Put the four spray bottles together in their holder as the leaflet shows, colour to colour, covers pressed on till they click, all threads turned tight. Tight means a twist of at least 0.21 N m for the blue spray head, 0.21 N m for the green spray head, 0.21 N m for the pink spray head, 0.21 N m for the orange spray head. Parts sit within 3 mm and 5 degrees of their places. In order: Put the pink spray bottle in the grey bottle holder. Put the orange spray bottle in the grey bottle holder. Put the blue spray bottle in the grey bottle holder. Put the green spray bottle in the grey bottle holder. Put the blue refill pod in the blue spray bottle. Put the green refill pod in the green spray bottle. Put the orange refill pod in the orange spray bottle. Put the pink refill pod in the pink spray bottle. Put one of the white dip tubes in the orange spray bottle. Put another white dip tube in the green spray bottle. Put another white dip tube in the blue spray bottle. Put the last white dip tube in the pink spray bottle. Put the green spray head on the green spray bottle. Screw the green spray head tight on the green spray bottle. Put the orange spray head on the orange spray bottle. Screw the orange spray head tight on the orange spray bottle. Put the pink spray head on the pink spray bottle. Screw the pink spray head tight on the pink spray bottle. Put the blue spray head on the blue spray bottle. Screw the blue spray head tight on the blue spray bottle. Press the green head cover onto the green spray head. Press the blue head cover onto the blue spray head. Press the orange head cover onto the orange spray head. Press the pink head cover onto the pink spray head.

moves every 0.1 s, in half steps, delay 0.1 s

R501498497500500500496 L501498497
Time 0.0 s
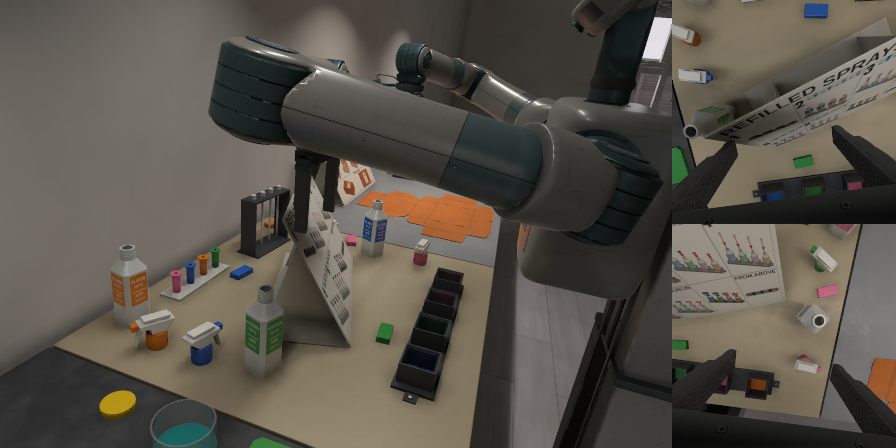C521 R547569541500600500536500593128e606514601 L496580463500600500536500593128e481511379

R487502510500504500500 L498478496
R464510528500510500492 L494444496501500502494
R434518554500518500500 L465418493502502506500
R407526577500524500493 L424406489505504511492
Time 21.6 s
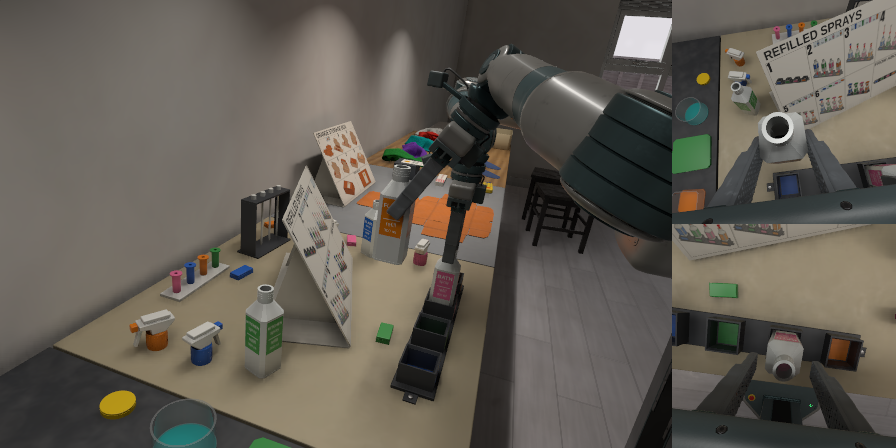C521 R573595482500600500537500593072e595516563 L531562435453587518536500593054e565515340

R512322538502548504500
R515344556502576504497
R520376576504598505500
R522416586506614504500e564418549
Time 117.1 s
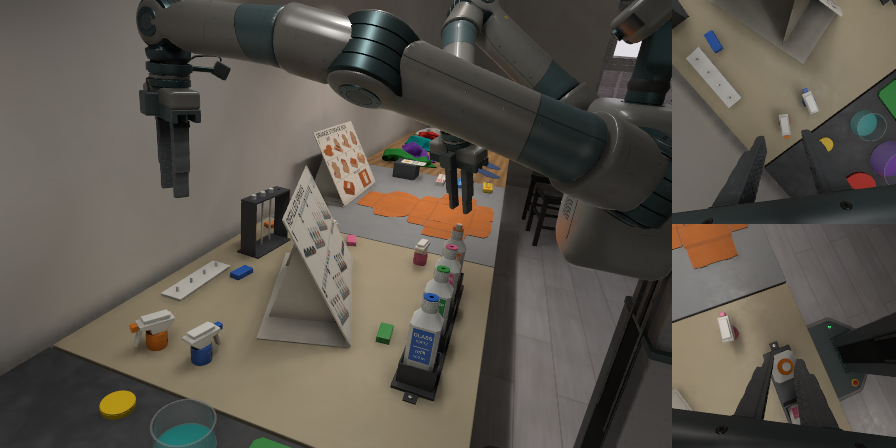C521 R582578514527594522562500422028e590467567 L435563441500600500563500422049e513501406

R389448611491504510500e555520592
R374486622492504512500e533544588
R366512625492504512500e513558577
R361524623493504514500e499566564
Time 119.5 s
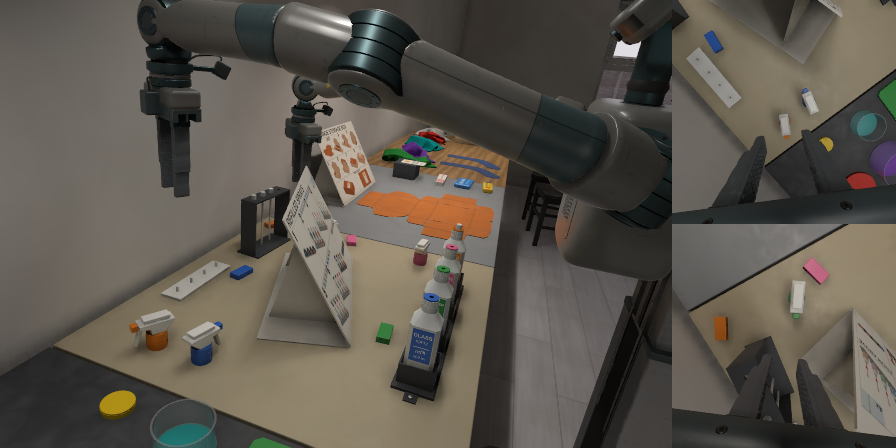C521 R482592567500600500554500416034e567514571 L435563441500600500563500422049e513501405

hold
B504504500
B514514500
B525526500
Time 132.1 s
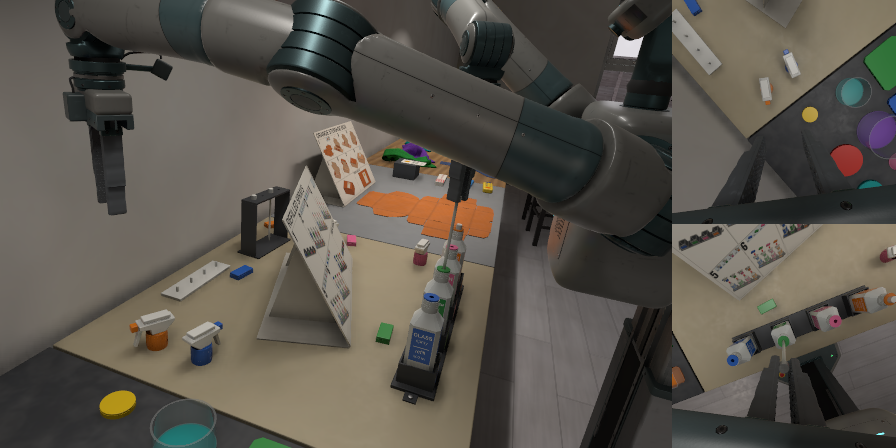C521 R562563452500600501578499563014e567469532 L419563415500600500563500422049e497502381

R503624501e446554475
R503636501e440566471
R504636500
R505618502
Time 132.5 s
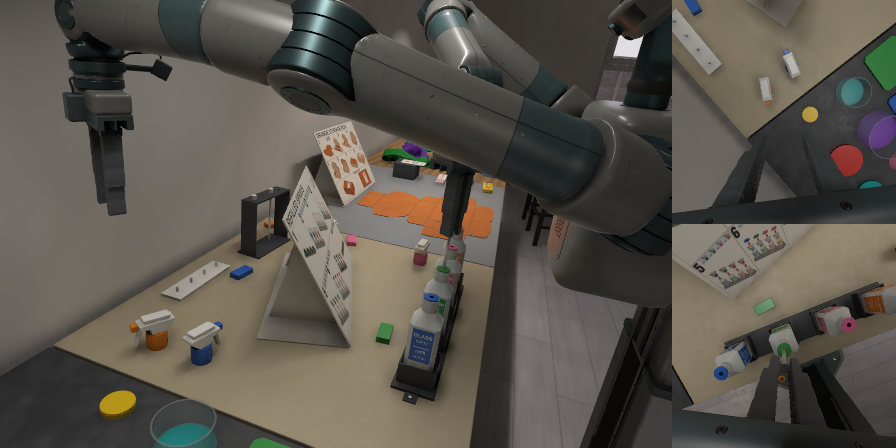C521 R561583452501600501578499562014e558477527 L419563415500600500563500422049e497502380

R505594502
R505558502
R504530500
hold
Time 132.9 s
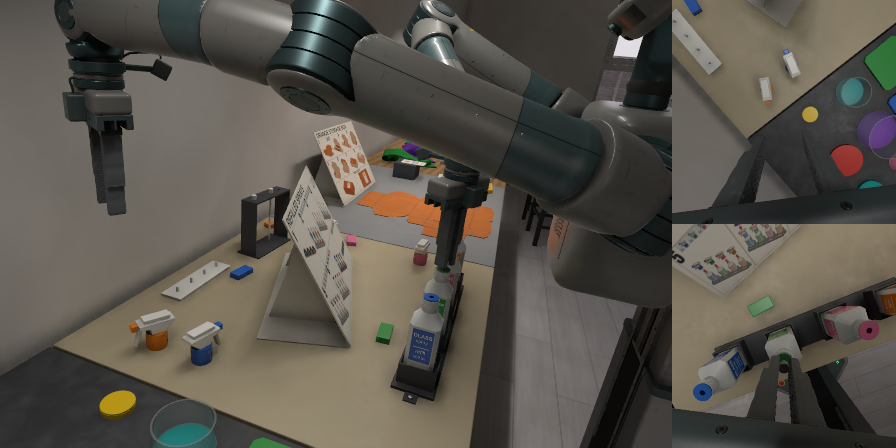C521 R562595453501600501578499562014e553485525 L419563415500600500563500422049e497501380

hold
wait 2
R503498501500500500515
hold
hold
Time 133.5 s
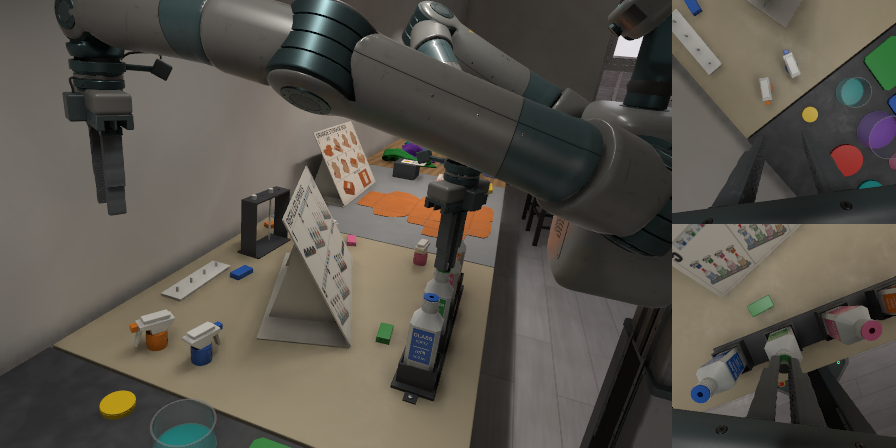C521 R562595452501600501578499563014e553485524 L419563415500600500563500422049e497501380

hold
hold
hold
hold
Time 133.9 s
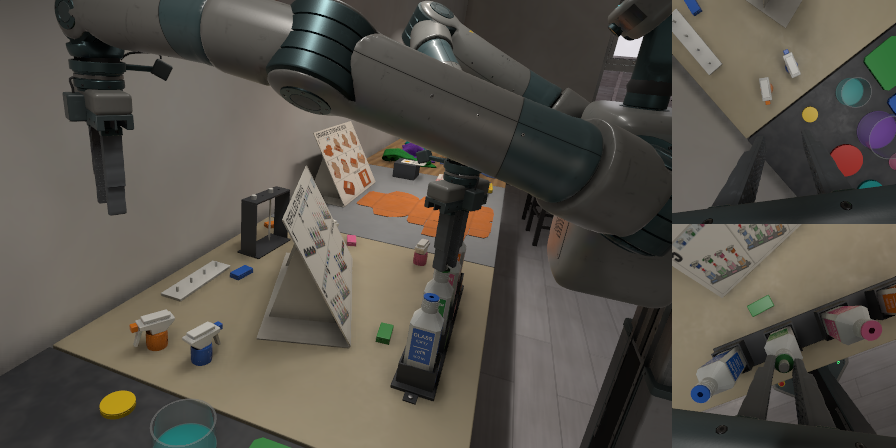C521 R562595452501600501578499563029e553485524 L419563415500600500563500422049e497501380

hold
R503482501
R501452502e522470517
R493414509501500502500
R481382521
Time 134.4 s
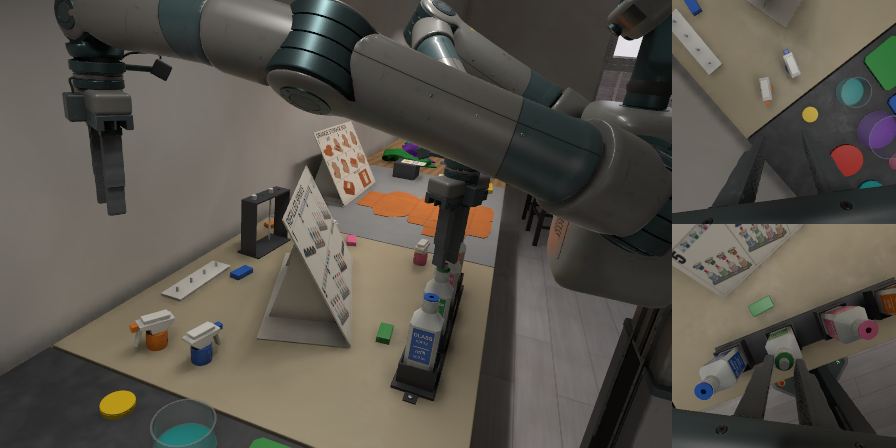C521 R561590453500600501578499563029e555481526 L419563415500600500563500422049e497501380

R456372540503502503500
R428384566504502505500
R401410588507502506500e553488584
R383440604509504507500e541506580
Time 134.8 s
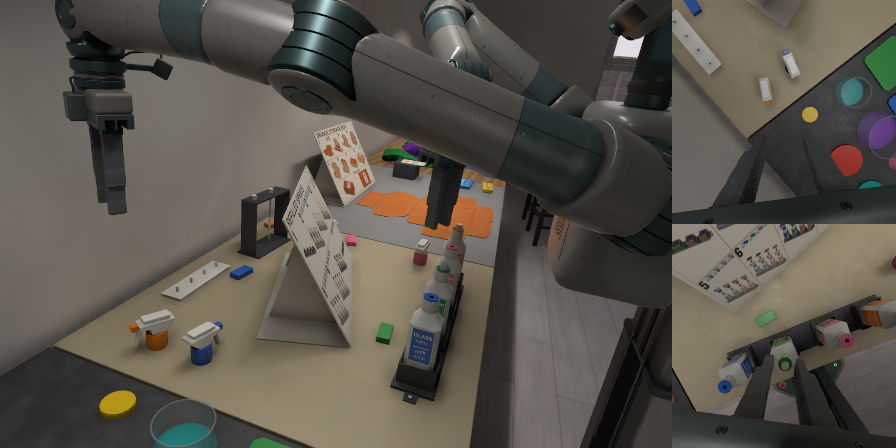C521 R552572460498600503579500562029e565475537 L419563415500600500563500422049e497501381

R372462613509504507503e530516570
R369476617510504509500e521524560
R368482619510504509500e513528551
R367486622513502510500e507530543
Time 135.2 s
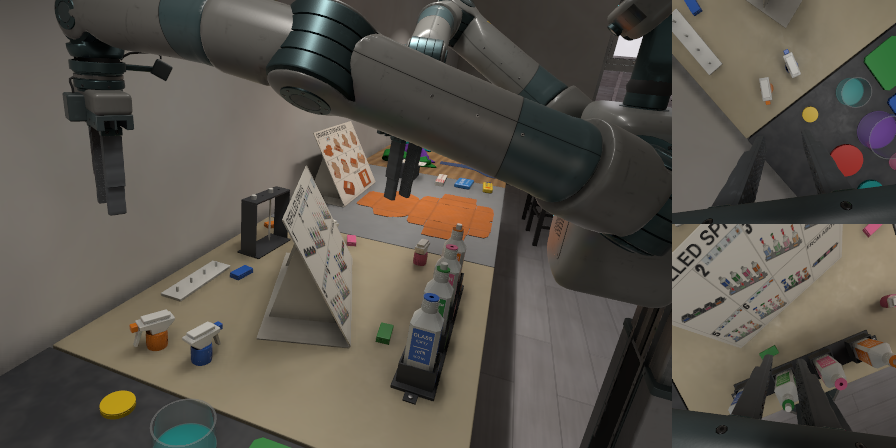C521 R532567477495600507580500560032e569477547 L419563415500600500563500422049e497501380

R367488622513504510500e501532532
R365490621513504510500e495532524
R365494621510504509500e489534515
R365498621513504510500
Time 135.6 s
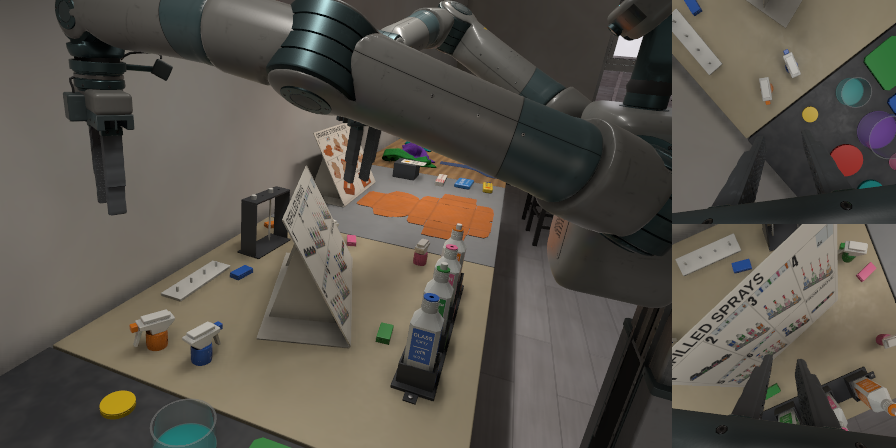C521 R511565495492599512581500559032e569482552 L419563415500600500563500422049e497501380

R365500621513502510500
R366502620513502510500
R366506618513504510503
R366508618511504511500e456546479
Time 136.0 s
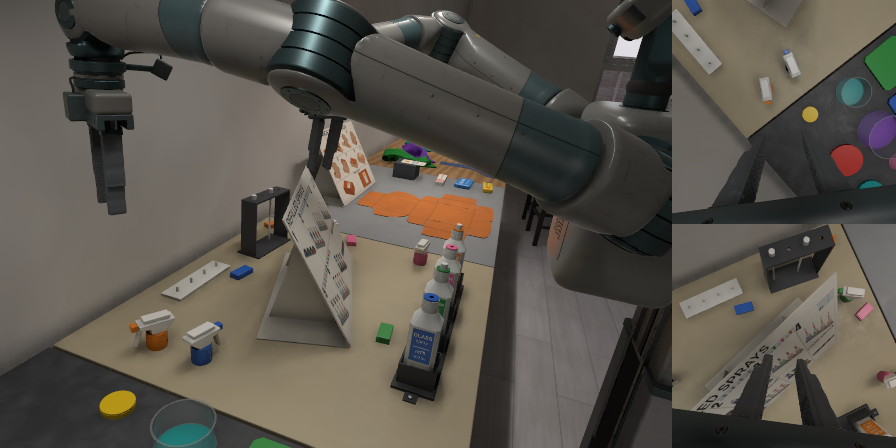C521 R490565513488598518582499558035e566488553 L419563415500600500563500422049e498501380

R364512619513504510500e453550470
R364512619513502510500e446554460
R367524617513502510500e439568454
R371542611513502510500e433580444
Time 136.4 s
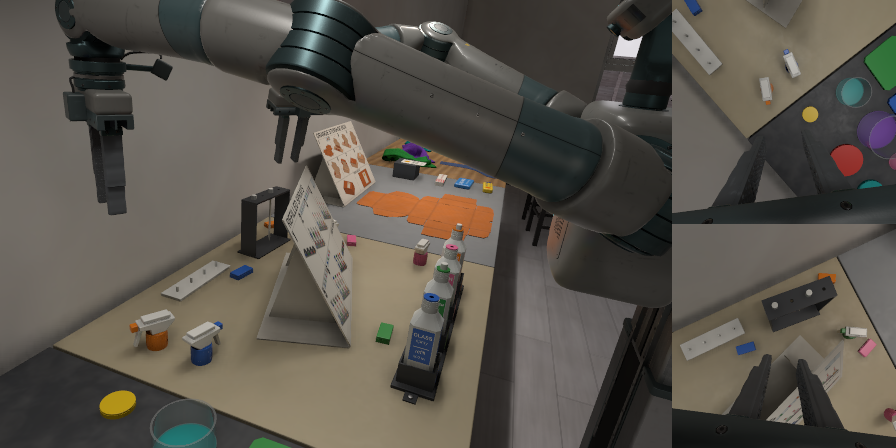C521 R469567531485596523583499556035e559495548 L419563415500600500563500422049e498501380

R388570600510502509500
R412602579510502509500
R441616556
R465612530
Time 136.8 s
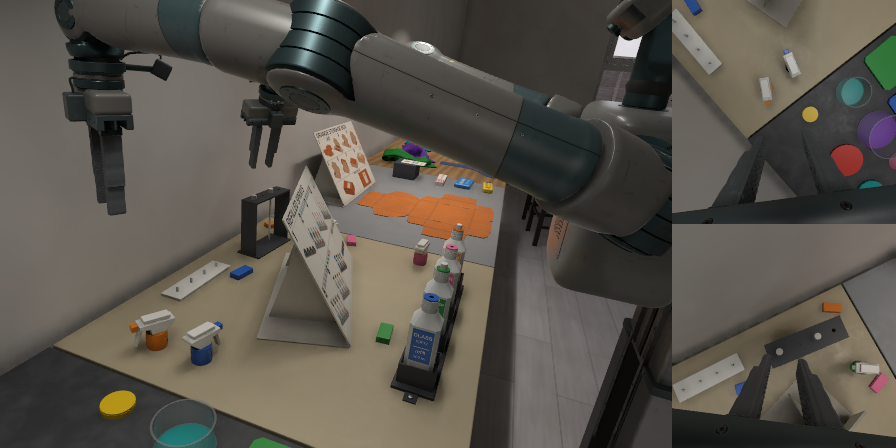C521 R454580545483595527584499555035e550508542 L419563415500600500563500422049e498501380

R483584516
R495552504
hold
hold
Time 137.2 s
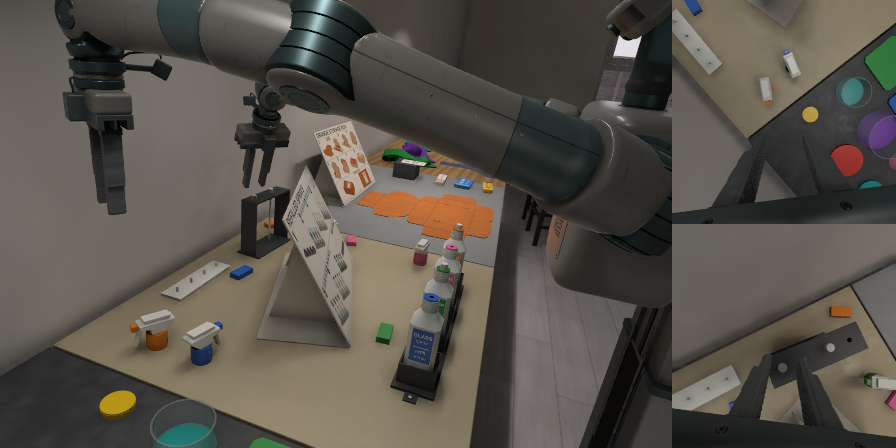C521 R452591547482594529584500555035e548515541 L419563416500600500563500422049e498501380

hold
hold
hold
R504512500
R504528500
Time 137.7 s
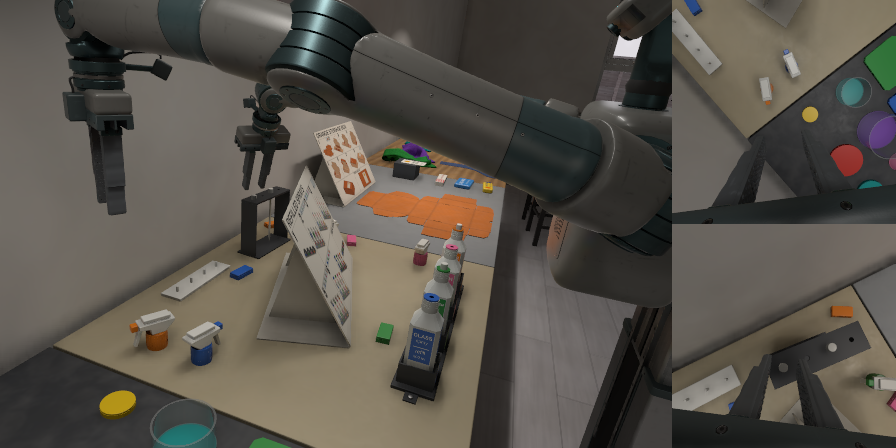C521 R451591547481594529584500555035e548515541 L419563415500600500563500422049e498501380

R504538500
R504538500
R504526500
hold
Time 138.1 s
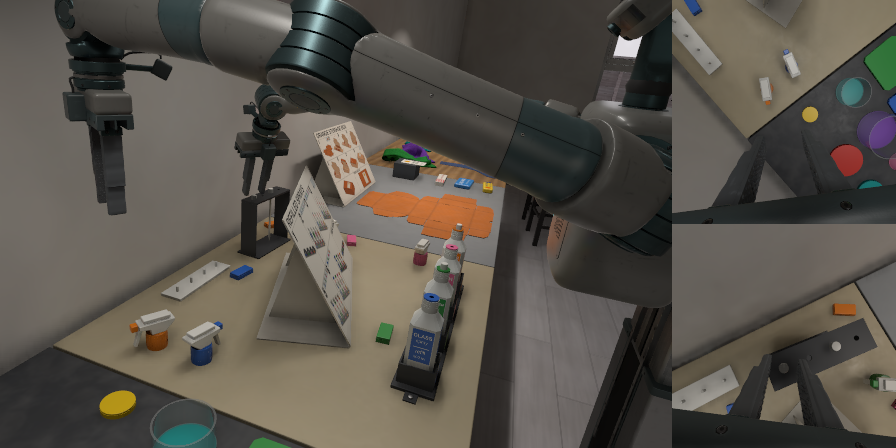C521 R452597546481594529584500555035e548518542 L419563415500600500563500422049e498501380

R504504500
hold
R504500500500500500478
hold
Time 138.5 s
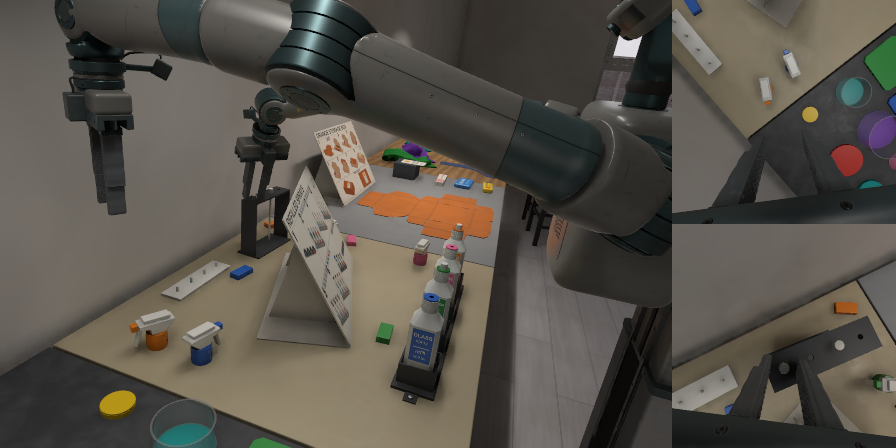C521 R452598546481594529584500555035e548519542 L419563415500600500563500422049e498501380

R504498500
hold
hold
hold
hold
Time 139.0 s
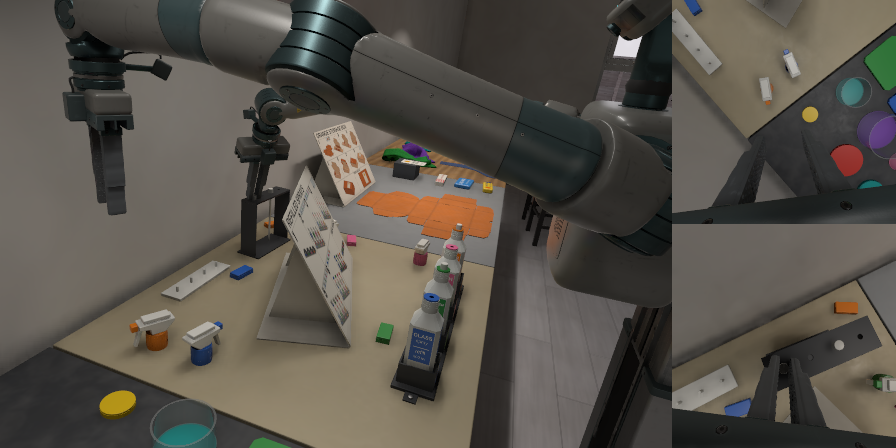C521 R452598546481594529584500555014e548519542 L419563415500600500563500422049e498501380

hold
hold
R505496502
hold
hold
R504498500
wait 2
R504464500
R504428500
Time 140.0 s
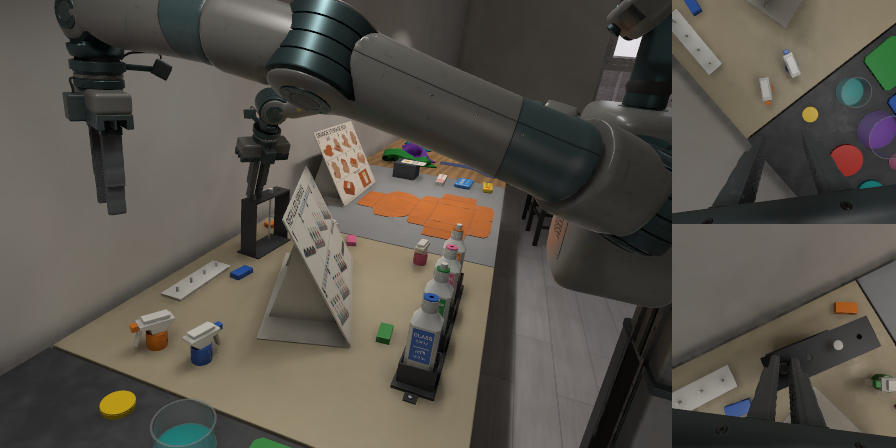C521 R452598547481594529584500555014e548518542 L419563415500600500563500422049e498501380

R504380500
R504348500
R504326500
R504318498
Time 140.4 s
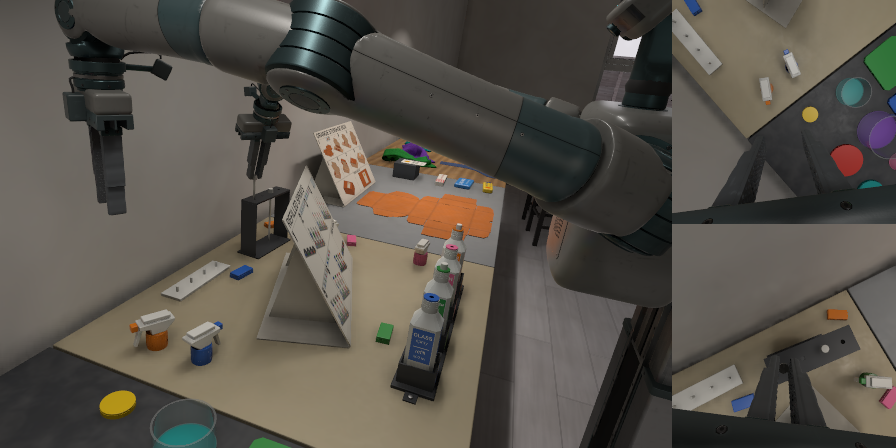C521 R452577547481594529584500555014e550508541 L419563415500600500563500422049e498501380

R504316500
R507316497500498500500
R515318489500494500500
R526324474500486500500
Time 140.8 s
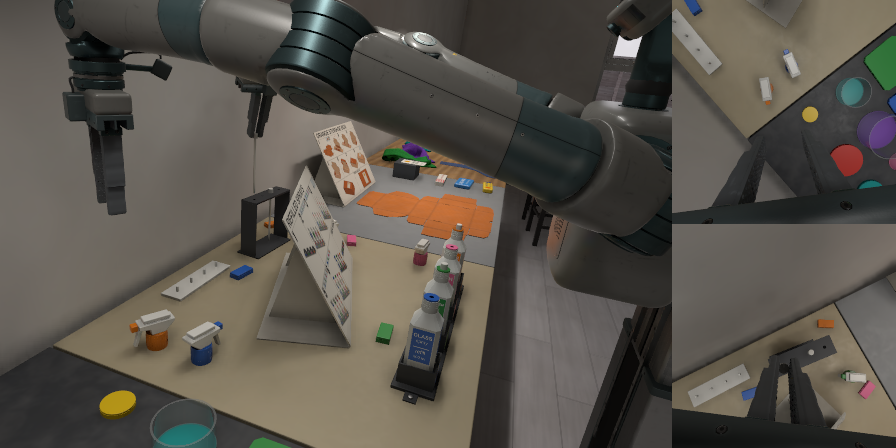C521 R452549546481594528583500556014e550497533 L419563415500600500563500422049e498501380

R544344451500474500500
R562370430500464500500e553412517
R578404408500454500500
R590438394500446500500
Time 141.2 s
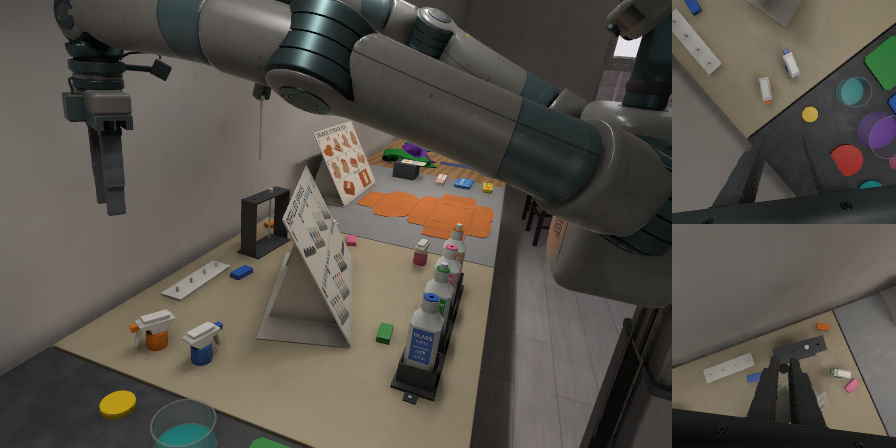C521 R459528537476594525573500568014e558483534 L419563415500600500563500422049e498501380

R599466380500438500500
R607488368500432500500
R613502356497428499500
R617510352497426499500e551484552
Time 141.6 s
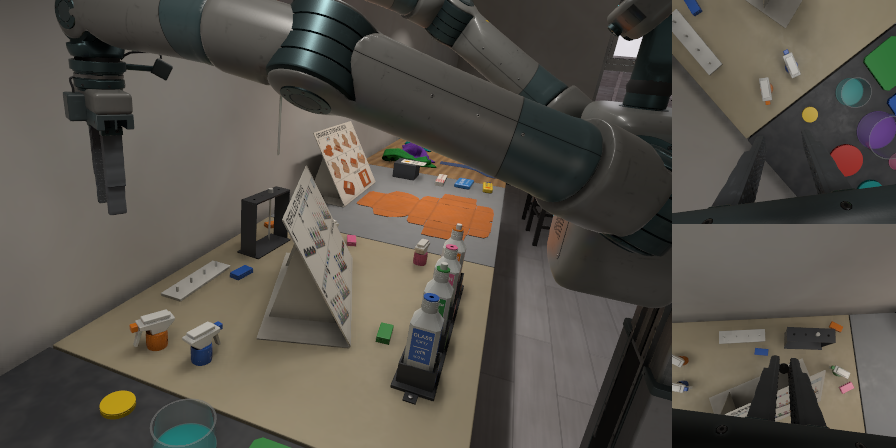C521 R473524518469594517546500589014e570475545 L419563415500600500563500422049e497501380

R621516351497424499500e540492544
R621522351499424498500e528498534
R623528350498424496500e515506524
R621532351498424496500e504510516
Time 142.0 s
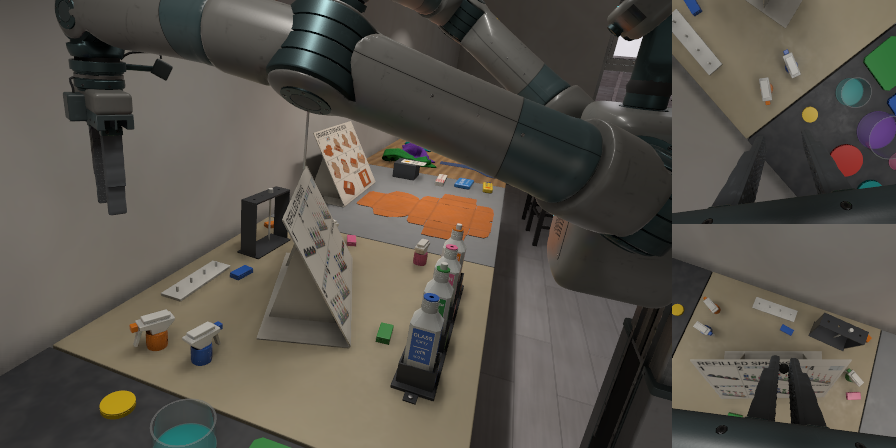C521 R491526495465594504508499600014e576473551 L419563415500600500563500422049e497501380

R621536351497424497500e494514507
R621538351497424499500e485516500
R622540352497426499500e476518491
R622542352499426498500e467518479
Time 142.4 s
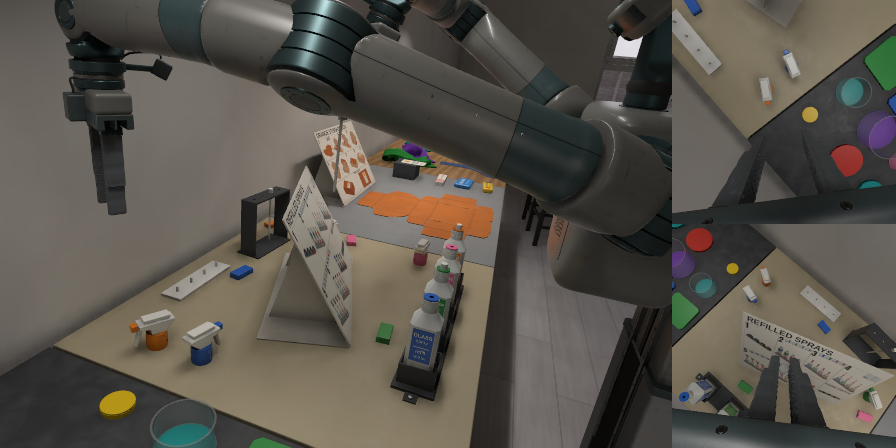C521 R509532473466594490469499595014e575474552 L419563416500600500563500422049e497501380

R624542352498426496500e459520470
R624540352498424496500e451520458
R624540353499424498500e446522449
R624540353497424499500e440524436
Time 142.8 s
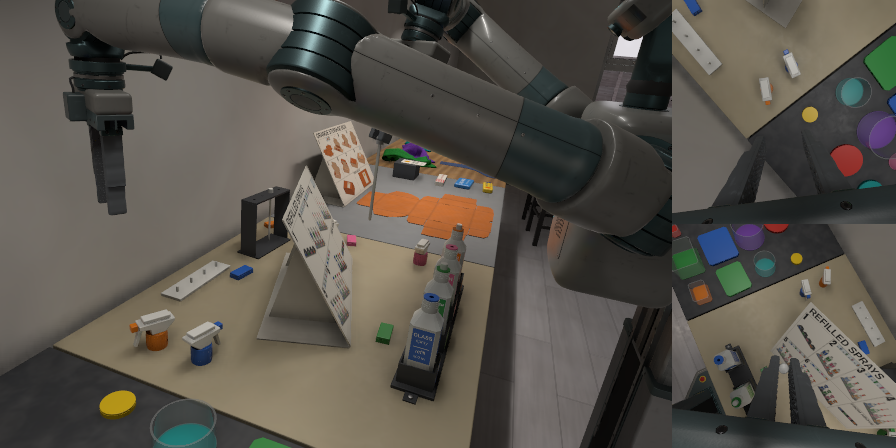C521 R527538450473594479435499576014e570475546 L419563415500600500563500422049e497502380

R625544355497426499500e436526427
R621546361497428499500e434528417
R606554381498438496500e438534420
R577564415499456498500
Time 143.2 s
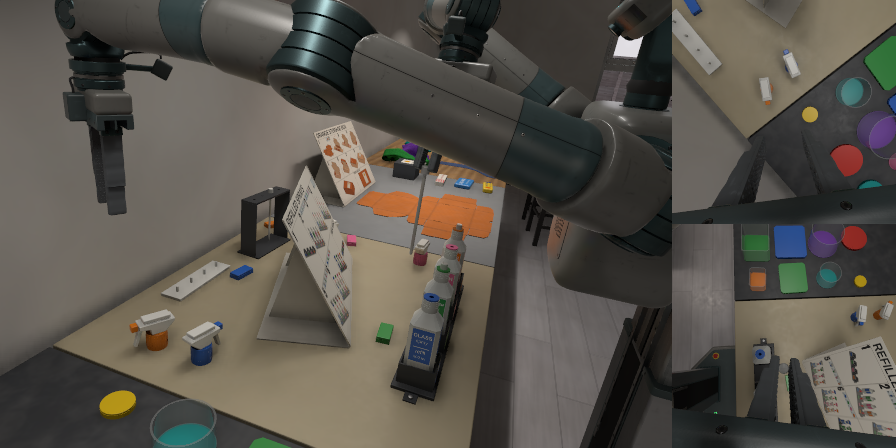C521 R544545429483594470412499547014e560478533 L419563415500600500563500422049e497501380

R549562451499474498500
R526544478
R513522495497494499500
hold
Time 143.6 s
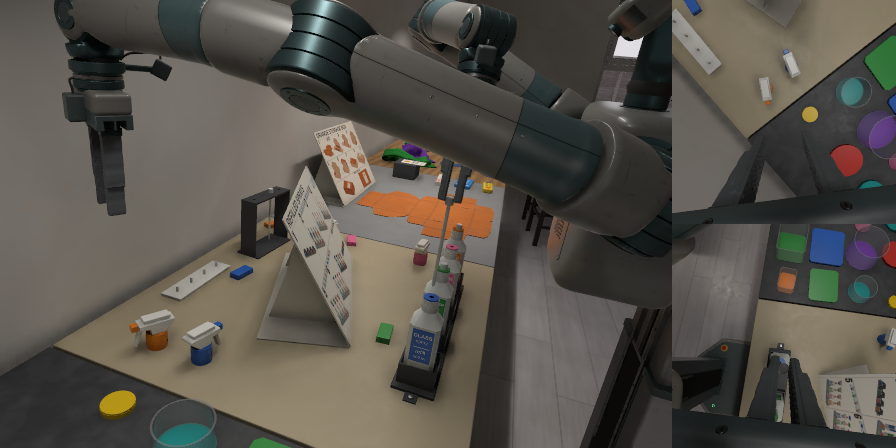C521 R550553423488594469407500537014e556482528 L419563415500600500563500422049e497502381

hold
hold
hold
hold
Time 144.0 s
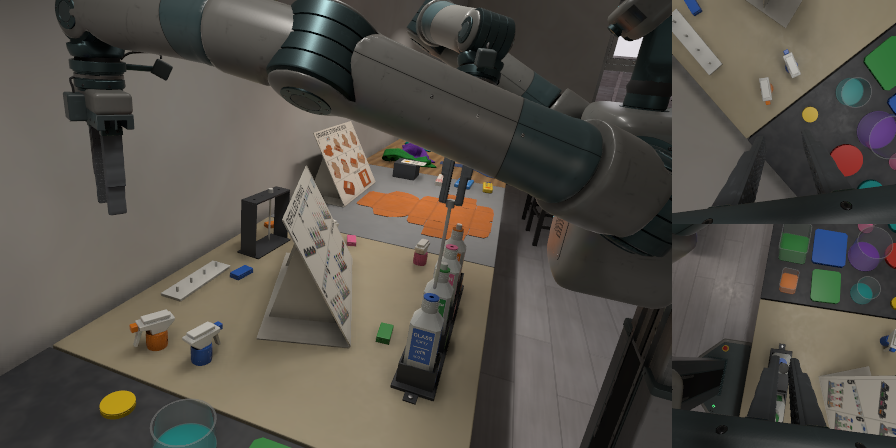C521 R550553423488594468407501536014e556482528 L419563415500600500563500422049e497502381

R503500501
R501500502
hold
hold
hold
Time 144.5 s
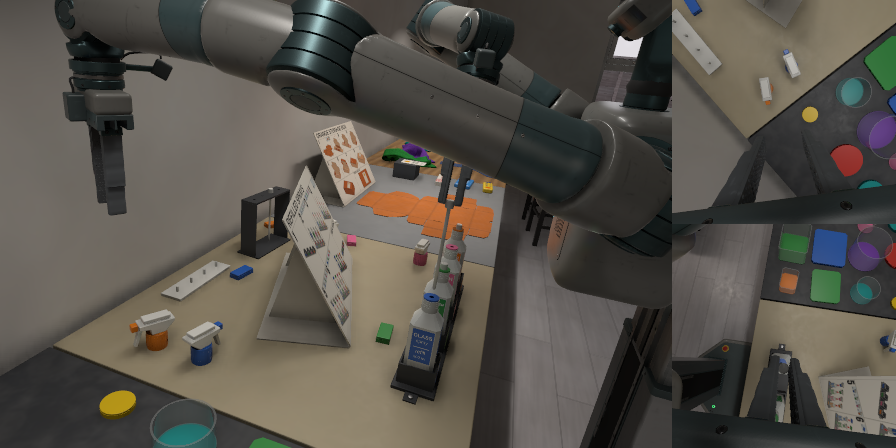C521 R550553423488594468407501536014e555483528 L419563415500600500563500422049e497502381

hold
R502502499
R501508497
R499514498
R502518499
R503522501
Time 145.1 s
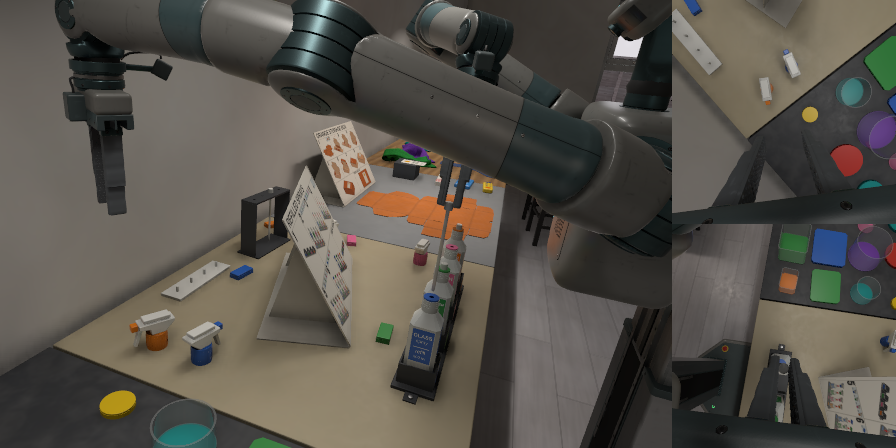C521 R549555422488594468407501536014e555484528 L419563415500600500563500422049e497502381

R503524501
R503518501
hold
hold
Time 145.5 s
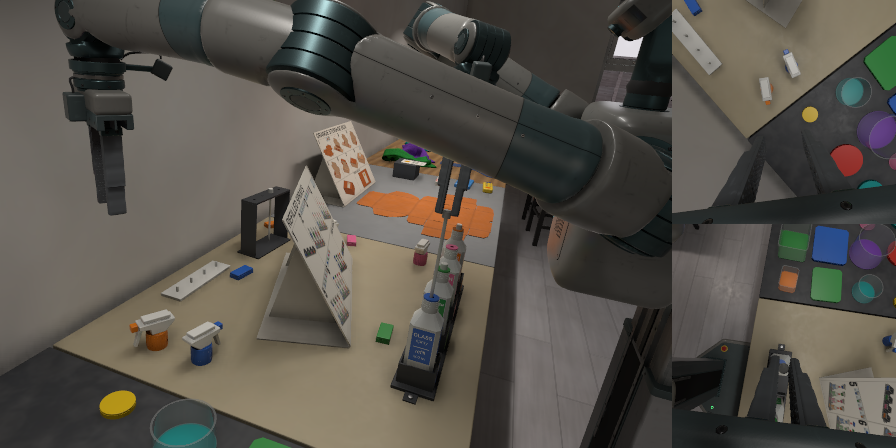C521 R549558422488594468407501536014e554485528 L419563415500600500563500422049e497502381

hold
hold
R503530501
R503562501e481532497
R503602501e471552493
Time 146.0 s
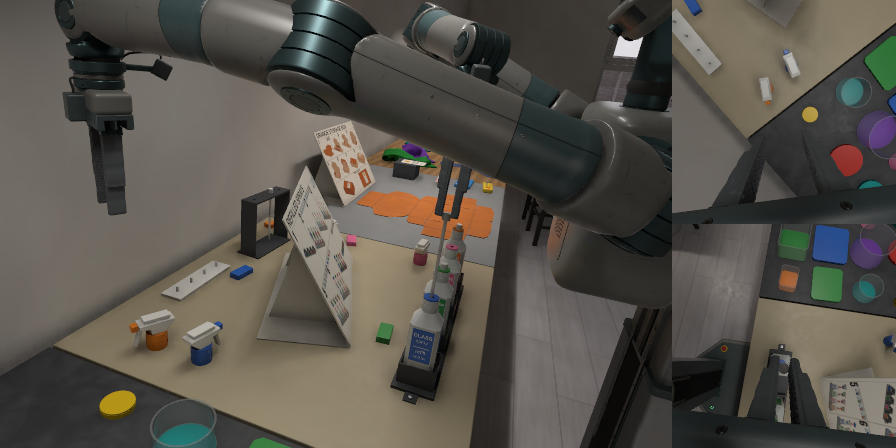C521 R549560422488594468407501536014e552487527 L419563415500600500563500422049e497502381

R503624503e465566489
R503638503e461580486
R505636502e461586486
R507618501e469578487
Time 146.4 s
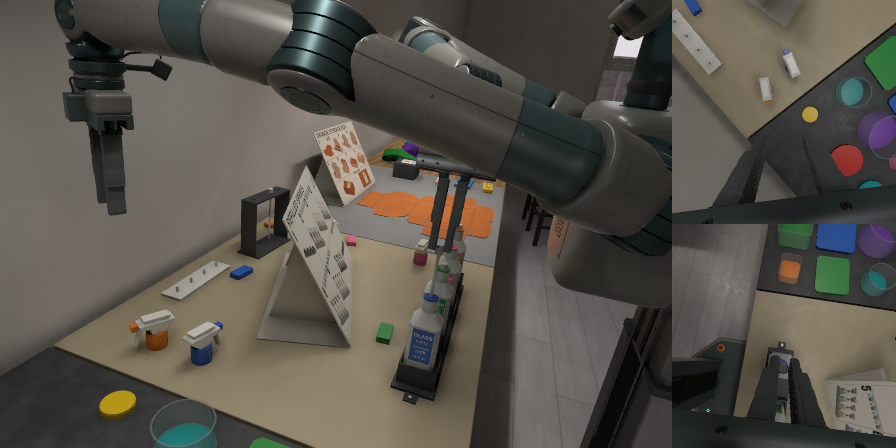C521 R549579422488594468407501536014e547497525 L419563415500600500563500422049e497501380

R507594501
R505558502
hold
R503510501
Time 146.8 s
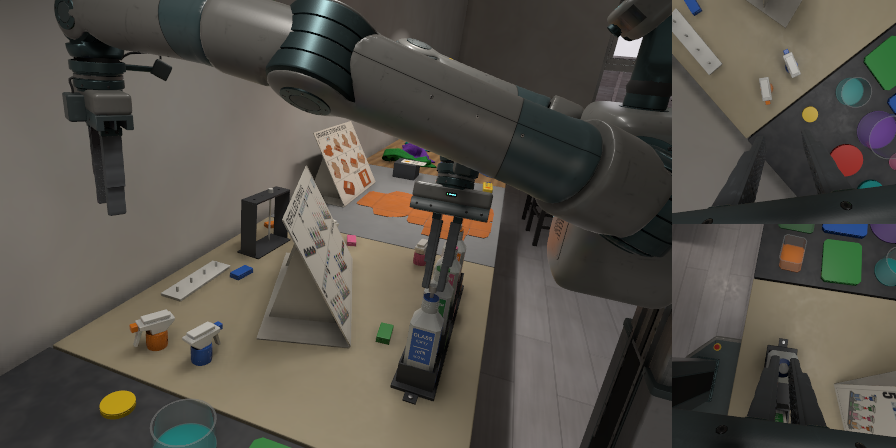C521 R549593422488594468407501536014e544505523 L419563415500600500563500422049e498502380

hold
hold
hold
R503498501500500500515
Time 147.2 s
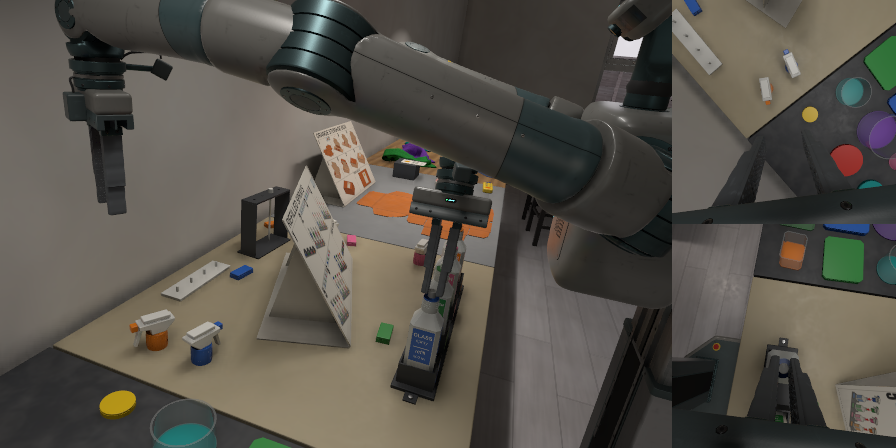C521 R549594422488594468407501536014e544506523 L419563415500600500563500422049e497502381

hold
hold
hold
R503494501
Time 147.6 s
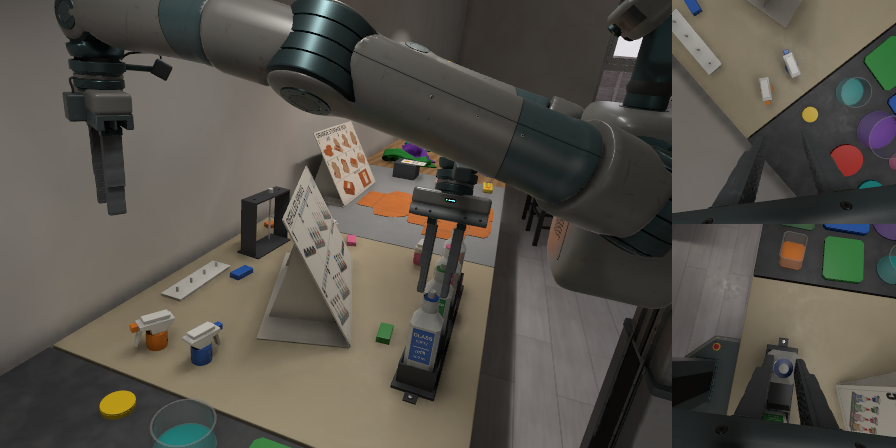C521 R549594422488594468407501536029e544506523 L419563415500600500563500422049e497502381

R503466501
R500430504500502500500
R493388518500506500500
R481360536500512500500e551416554
